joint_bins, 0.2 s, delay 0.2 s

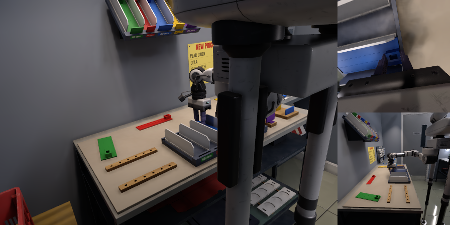R joints 84 92 -89 118 -84 91 -56, 618 -167 55, -6 5 -100, 100 0 -6, 34. Torso joints 638. Base. Camera -126 440 484, 80 -48 -36, -54 -84 -9

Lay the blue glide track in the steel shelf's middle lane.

129 128 126 134 121 125 131 1 128 128 128 128
